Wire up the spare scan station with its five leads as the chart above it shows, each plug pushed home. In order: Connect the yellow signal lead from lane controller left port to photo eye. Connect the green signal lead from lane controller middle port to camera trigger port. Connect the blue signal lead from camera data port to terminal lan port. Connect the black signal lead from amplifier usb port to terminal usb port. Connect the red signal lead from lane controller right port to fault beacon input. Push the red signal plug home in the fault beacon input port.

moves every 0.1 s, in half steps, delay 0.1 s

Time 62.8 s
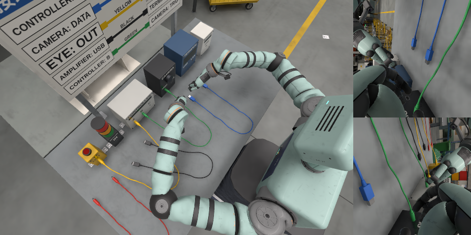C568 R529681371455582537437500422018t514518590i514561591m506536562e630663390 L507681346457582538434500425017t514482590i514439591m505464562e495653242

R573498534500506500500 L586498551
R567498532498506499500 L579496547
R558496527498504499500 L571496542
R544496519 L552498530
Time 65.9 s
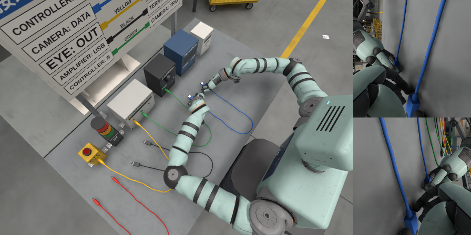C568 R545704381457582538434500425018t514518590i514561591m506536562e650672389 L527704361457582538434500425017t514481590i514440591m505464562e504667260

hold
Rt501505500i501495500 Lt501496501i501504501
hold
Lt501496500i501505500
Ri500495500 Li500505500
R499498497 Lt500498500i500505500
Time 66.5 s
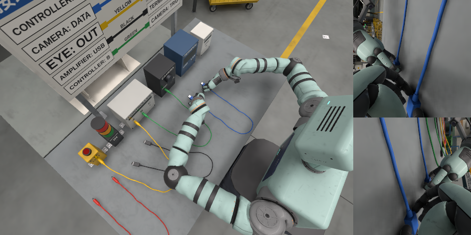C568 R545704381457582538434500425011t514523590i515556591m506536562e650672389 L527704361457582538434500425012t514478591i515443591m505464562e504667260

Rt500501500i500496500 Lt500498500i500505500
Rt500502500i500495500 Lt500498500i500505500
Rt500503500 Lt501497500i501505500
Rt500502500i500500501 Lt501500500i500500501
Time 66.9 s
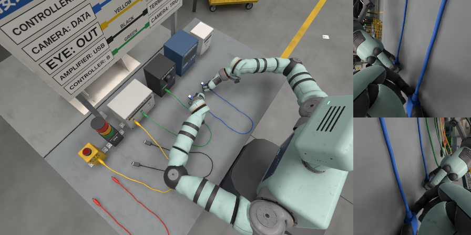C568 R545704381457582538434500425007t514524590i515552591m506536562e650672389 L527704361457582538434500425007t514476590i515448591m505464562e504667260

Rt501503498i501497498 Lt501497498i501503498
Rt501508496i501492496m500500498 Lt501492496i501507496m500500498
Rt501511495i502489494m500500497 Lt501489495i502511494m500500497
R501496498 L500496496i502510495
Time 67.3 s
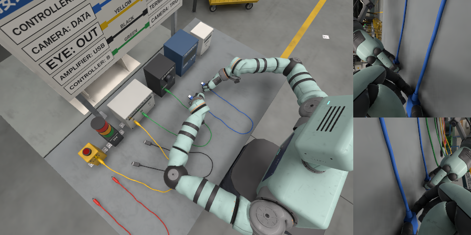C568 R545704381457582538434500425006t515525590i515551591m506536561e650672389 L527704361457582538434500425006t514475590i515449591m506464561e504667260

R501492498t501512495i502488494m500500497 L499492497t501489496i502511495m500500497
R499482497t501510496i502490495 L499484497t501490496i502510496
R500470496t500506498i501493497m500500497 L500472496t501494498i501506498m500500497
R502460497t500505498i501495498 L502460497t501495498i501505498
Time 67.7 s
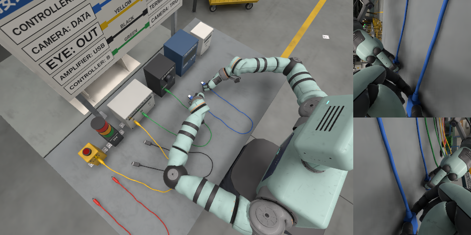C568 R545702381457582538434500425006t515526590i515551591m506536557e650670389 L527702361457582537434500425006t514475590i515449591m506464557e503665260

R501448498m500500497 L501448498m500500497
R500442504 L497440501500498500500t500495498
R499440518500498500500 L489440503
R497444537i501494497m500501499 L478444510500498500500m500499499
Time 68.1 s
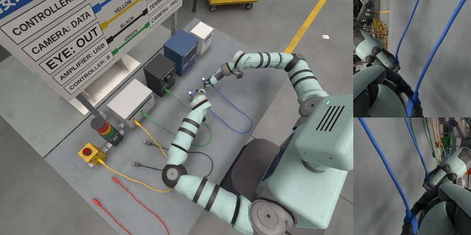C568 R545691382457582538434500425006t514526590i515551592m506536554e649663391 L526691361456582537435500424006t515475590i515449592m506464554e502657261

R493450559500496500500 L466450519500496500500
R492458572500496500500t501505498m500501499 L461458523500496500500i501506497m500499499
R491466574500496500500t501507497i501493496 L459466522502496501500
R494474561t501508497i502491496 L466474519502496501500t501493497i501507496
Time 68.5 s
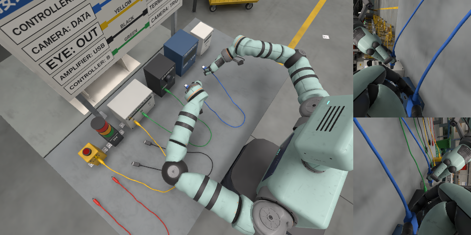C568 R544681397456582536436500423006t514526590i515551592m506537553e646660391 L519681366455582536437499423006t514475590i515449592m506463553e503652264

R496480542502498501500t501509496i502490495 L477482512t501492497i501508496
R498486522t501510495i502489494 L488486505t501491496i502509495
Rt501512495i502488493 L496492500502498501500t501492497i502508496
Rt501508497i502492496 Lt501495498i501505497
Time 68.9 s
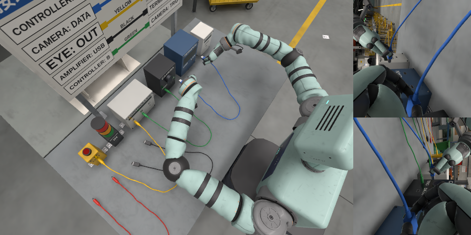C568 R543678405455582535438499422006t515525590i515551592m506537553e643659392 L514678369455582536438500422006t515475590i516449591m506463553e504650265

Rt500505498i501495497 L500498496
Lt500495498
hold
hold
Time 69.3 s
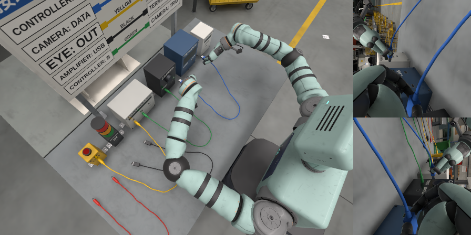C568 R543678405455582536437500422006t515525590i515551591m506537553e643659392 L514678369454582536438500421006t515475590i515449591m506463553e504651265

R496504500 L498504499
R492516502 L494516503
R487530506 L488530509
R482542510 L483540513
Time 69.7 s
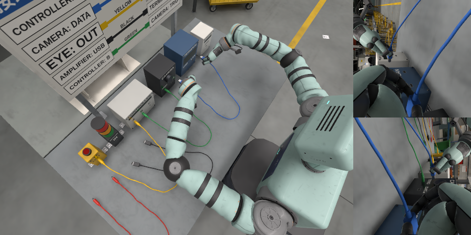C568 R541681406455582536437500422006t515525590i515551591m506537553e641662391 L513681370454582535438500421006t514475590i515449591m506463553e505653266

R480546511 L482544515501500498500
R480542511i501494497 L483542513
R481528509t500507497i501493496 L484528511
R484514507t501508497i502492496 L486514508500502500500
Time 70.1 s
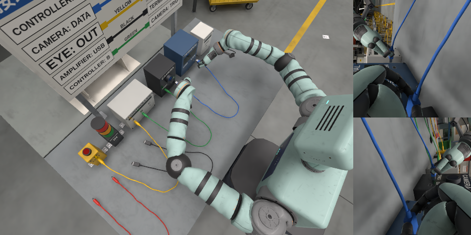C568 R537690409455582535438500422006t514525590i515551591m506537553e638666390 L509690373455582535438500421006t514475590i515449591m506463553e506658268

R491502504t500505498i501494497 L491504504
R495498501 L496498502
L498496499
R501496498
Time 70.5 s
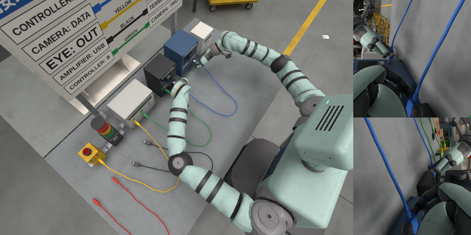C568 R535693411455582536438500422006t514525590i515551591m506537553e634668390 L507692375456582536438500422006t514475590i515449591m506463553e508659270

hold
hold
R500496500 L499496497
L498496499
R497496501 L498496499
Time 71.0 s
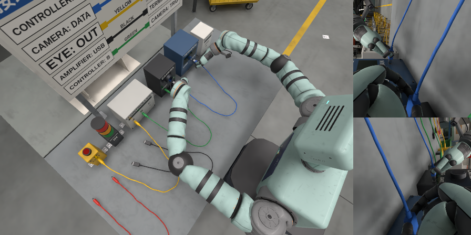C568 R535693411455582536437500422006t514525590i515551591m506537553e634668390 L506692376456582536438500422006t514475590i515449591m506463553e508659270

R496498502 L496496500
R495498501 L495498501
R495496501 L495498501
R495494501500500500500 L496496500
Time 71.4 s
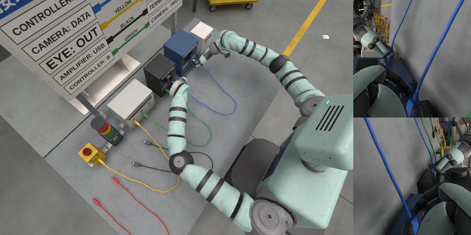C568 R533693412455582536437500422006t514525590i515551591m506537553e632668389 L505693377456582536438500422006t515475590i515449591m506463553e509659271

Rt501505498 L496496500
R497498501t501507498i501493497 Lt501494498i501506497
Rt501508497i502492496 Lt500493497i501508496
Rt501509496i502491495 L498498499t500492497i501509496
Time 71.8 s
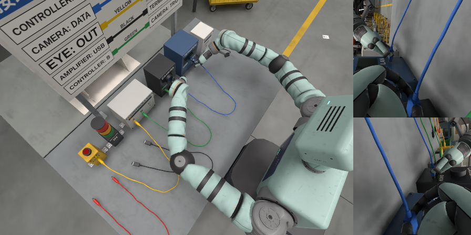C568 R533693413455582535438499422006t515525590i515551591m506537553e631668389 L505692377456582536437500422006t515475590i515449591m506463553e509659271

Rt501511496i502490495 Lt501490496i502510495
Rt500512495i501489494 Lt501489495i502511494
hold
Lt500488495
